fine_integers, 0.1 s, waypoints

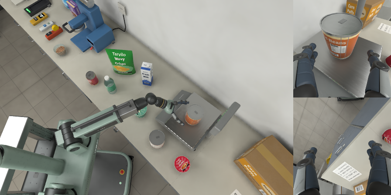R 682 -170 180, 0 0 -100, 0 100 0, 126, tips 0 -75 146, 12 74 147, -12 74 147. L 697 395 181, 86 -11 -50, -14 -99 -1, 126, tips 0 75 145, 12 -73 147, -12 -72 147. Camera 565 -48 1338, -9 42 -90, 99 10 -6
68230,-16970,17979,-2,-31411,16,12610,0,-7487,14559,1152,7361,14675,-1152,7361,14675,69689,39493,18105,26664,-1931,15322,12610,0,7470,14537,1151,-7274,14664,-1152,-7243,14669

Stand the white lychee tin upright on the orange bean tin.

68192,-16941,17999,-3,-31417,10,12610,0,-7487,14560,1151,7360,14675,-1151,7360,14675,60901,36467,19219,27291,-5845,12295,12610,0,7370,14537,1151,-7192,14705,-1151,-7219,14673
